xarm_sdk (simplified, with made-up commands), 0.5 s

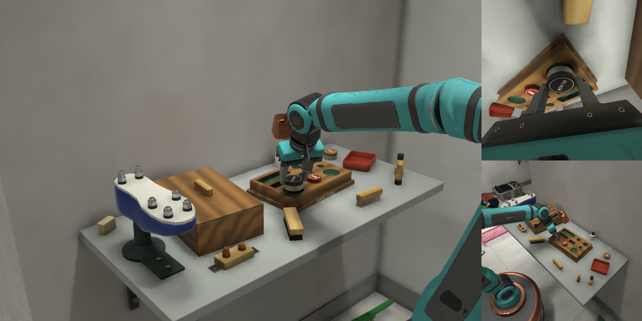R 499 70 81, 41 -4 -91, 10 100 0, 53. Camera -588 659 640, 86 -34 -38, -38 -92 -2
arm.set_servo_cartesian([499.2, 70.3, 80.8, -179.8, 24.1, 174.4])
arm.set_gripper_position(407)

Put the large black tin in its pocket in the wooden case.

arm.set_servo_cartesian([499.7, 69.9, 65.3, -179.7, 24.1, 174.4])
arm.set_gripper_position(330)
